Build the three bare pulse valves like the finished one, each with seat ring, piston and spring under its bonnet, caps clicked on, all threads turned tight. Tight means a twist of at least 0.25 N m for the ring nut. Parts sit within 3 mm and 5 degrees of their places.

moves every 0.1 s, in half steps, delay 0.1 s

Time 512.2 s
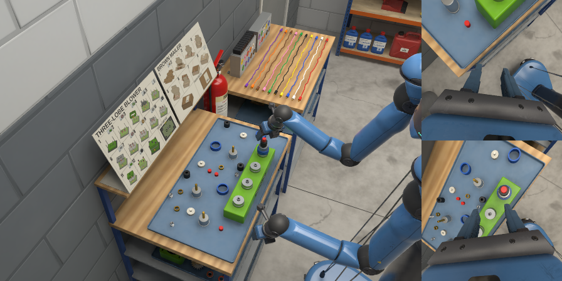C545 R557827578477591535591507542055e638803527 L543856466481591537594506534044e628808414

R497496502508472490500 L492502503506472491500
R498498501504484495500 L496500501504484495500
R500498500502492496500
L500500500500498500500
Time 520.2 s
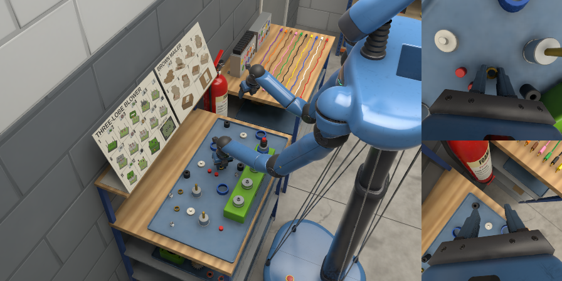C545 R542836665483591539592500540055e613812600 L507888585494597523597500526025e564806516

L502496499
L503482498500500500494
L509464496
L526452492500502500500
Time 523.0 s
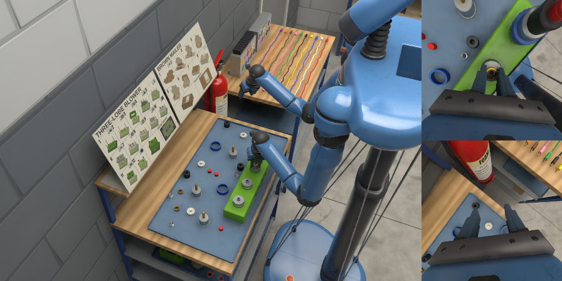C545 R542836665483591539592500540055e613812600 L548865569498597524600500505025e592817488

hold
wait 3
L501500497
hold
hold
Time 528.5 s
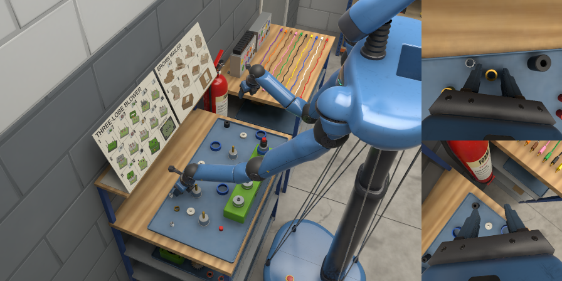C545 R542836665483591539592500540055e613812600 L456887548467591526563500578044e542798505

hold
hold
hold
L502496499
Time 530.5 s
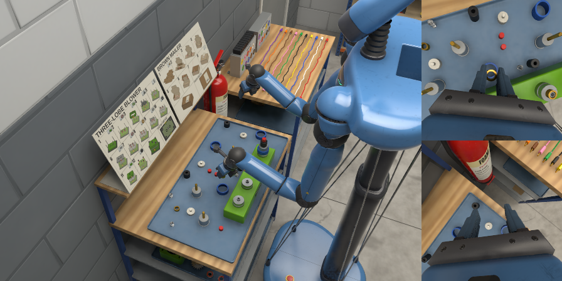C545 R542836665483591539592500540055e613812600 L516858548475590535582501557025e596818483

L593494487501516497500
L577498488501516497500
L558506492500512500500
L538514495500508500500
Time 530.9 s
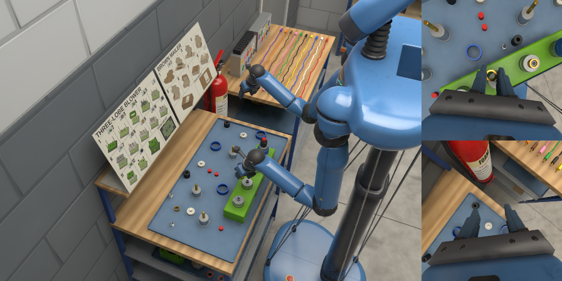C545 R542836665483591539592500540055e613812600 L532857546480591537588500548025e607816474

L518514497
L504510499
L500506500
hold
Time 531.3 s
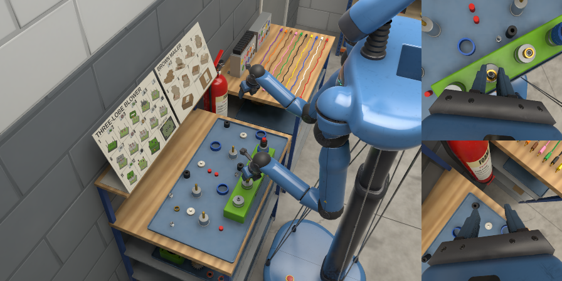C545 R542836665483591539592500540055e613812600 L536860545481591538589500546025e608816472

hold
hold
L502506499
L502514499
L500516500
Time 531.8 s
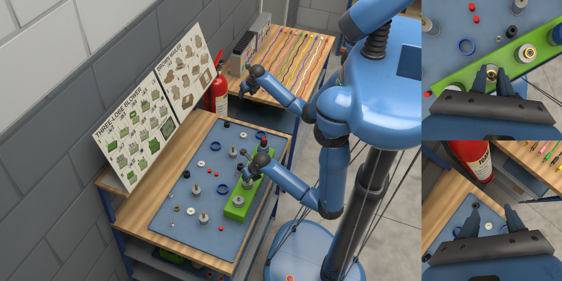C545 R542836665483591539592500540055e613812600 L536861545481591537589500546025e609816472

L500512500
L500510500
L500510500
L500506500
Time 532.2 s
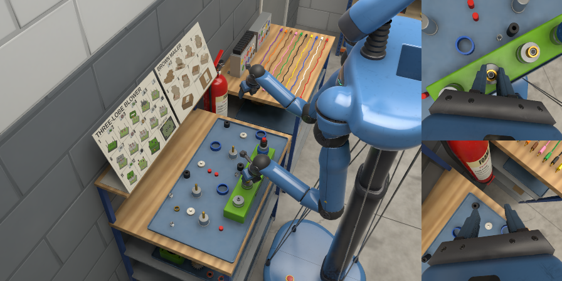C545 R542836665483591539592500540055e613812600 L536864545481591538589500546025e609816472

L500502500
hold
hold
L500500500500502500519
hold
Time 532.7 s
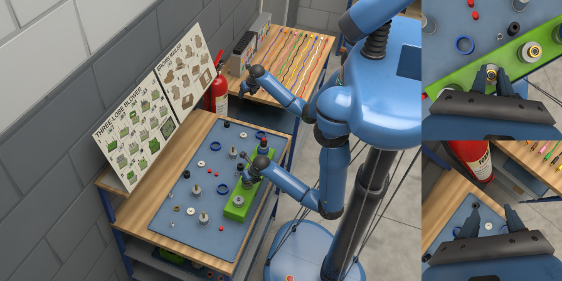C545 R542836665483591539592500540055e613812600 L536865545481591538589500546025e609816472

hold
hold
hold
hold
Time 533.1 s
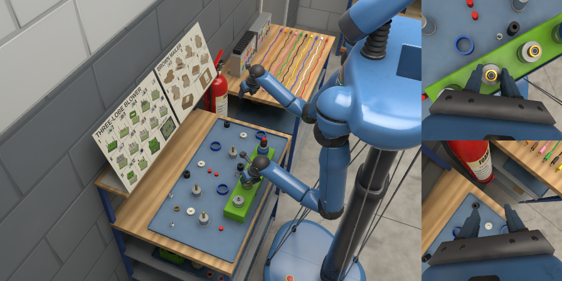C545 R542836665483591539592500540055e613812600 L536865545481591538589500545044e609816472

L500496500
L499482498500498500500
L493468497500496500500
L470464492500492500500
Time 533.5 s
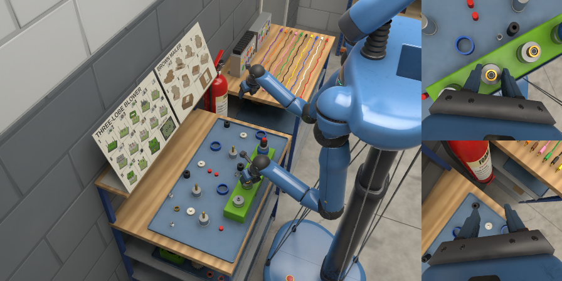C545 R542836665483591539592500540055e613812600 L536862545481591538589500546044e608816472

L445468487499484498500
L424486482497476499500
L408506476496474498500
L404518474496474498500
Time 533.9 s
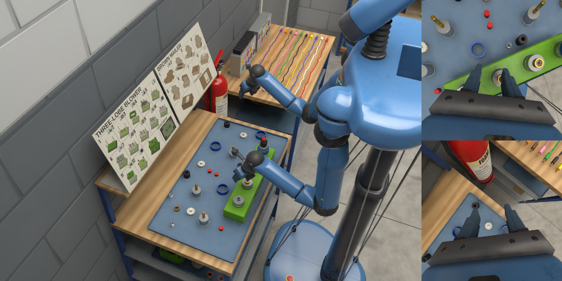C545 R542836665483591539592500540055e613812600 L519858541476591533580500560044e601817480

L404522474496474498500
L407526475496476498500
L407528475497478499500
L407528475497480499500
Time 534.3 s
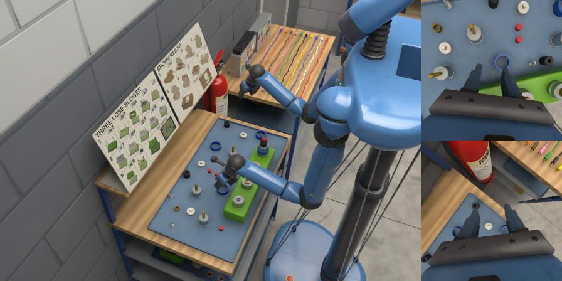C545 R542836665483591539592500540055e613812600 L501863536473593526569500572044e587817487

L408528476496480498500
L408526476496480498500
L407526475497482499500
L408528476499484498500
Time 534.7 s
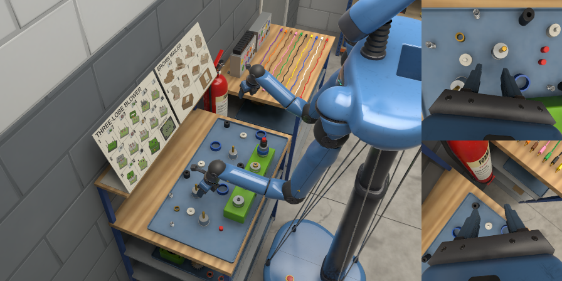C545 R542836665483591539592500540055e613812600 L480869530471594520557500582044e570814492

L409526478500486500500
L420522480500488500500
L433520484500490500500
L448514488500492500500
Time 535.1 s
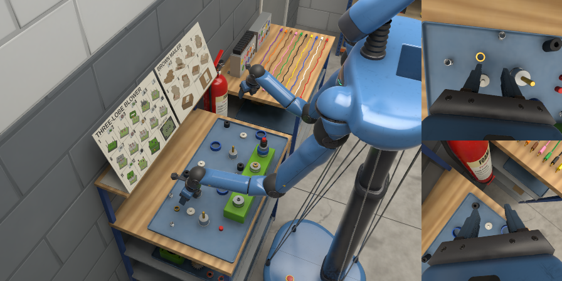C545 R542836665483591539592500540055e613812600 L459876524470594517548499588044e553807495

L464508491
L479506495498498501500
L489504498
hold
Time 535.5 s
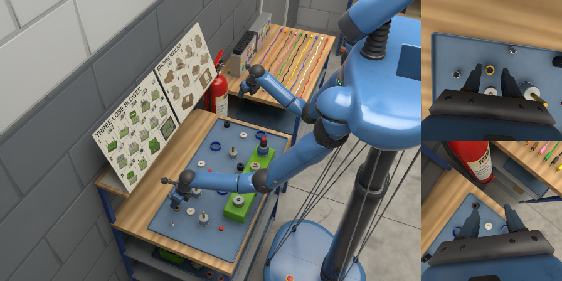C545 R542836665483591539592500540055e613812600 L453877523470594515546500589044e547803496

hold
hold
L500518500
L500536500500498500500
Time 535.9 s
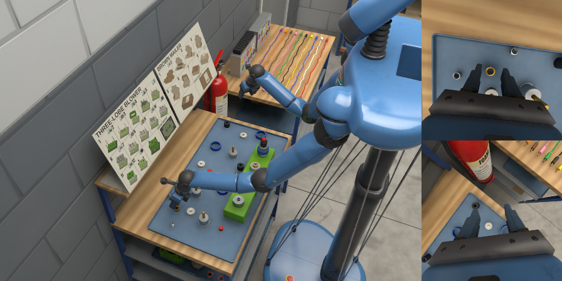C545 R542836665483591539592500540055e613812600 L453879523470594515546500589044e546803496

L500540500
L500534500
L500522500
L502512499
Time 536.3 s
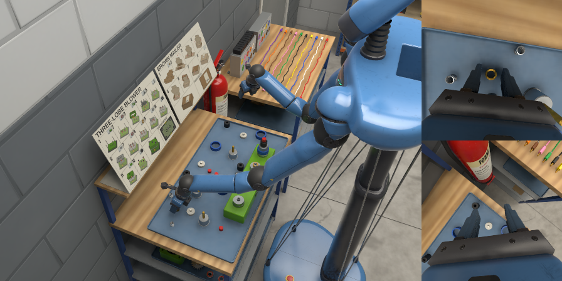C545 R541836665483591539592500540055e613812600 L453887523470594515545500589044e543801497

L500504500
hold
hold
hold
L502500499500500500475
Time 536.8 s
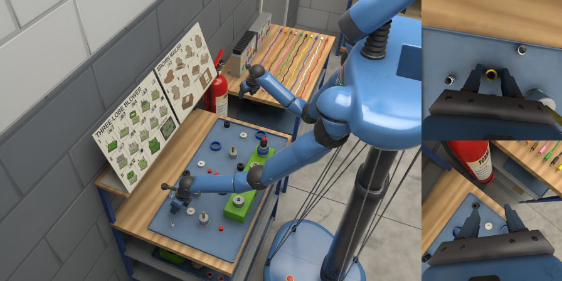C545 R542836665483591539592500540055e613812600 L453887523470594515545500589044e542800497

hold
hold
hold
hold
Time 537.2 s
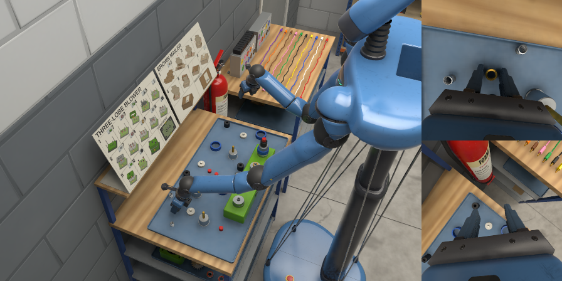C545 R542836665483591539592500540055e613812600 L453887523470594515545500589025e543801497

hold
hold
L500498500501500502493
L501490502501500502504
L506476501
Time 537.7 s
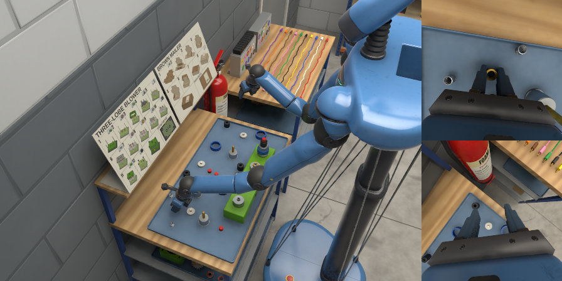C545 R542836665483591539592500540055e613812600 L453886523469594516545500589025e544801496

L522464500499502498500
L544460496
L567462495500504500500
L583464493
